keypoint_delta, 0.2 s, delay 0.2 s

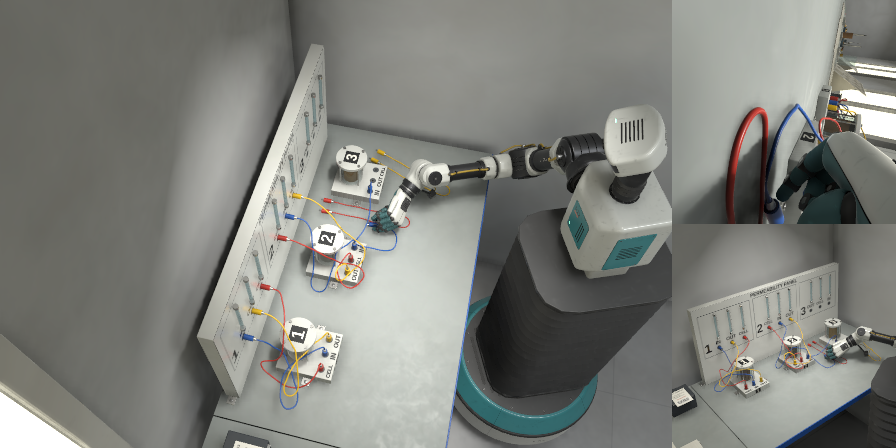R 104 1745 1100, -82 57 -3, 4 0 -100, 12, tips 15 27 124, 15 66 125, 6 44 75, -10 40 67, -21 39 59. Base. Camera 1762, -1 85 53, 100 1 0

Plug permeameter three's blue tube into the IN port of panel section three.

R500503500501501496501501505t500505500i500495500m500500500r500500500l500500500 B500500500
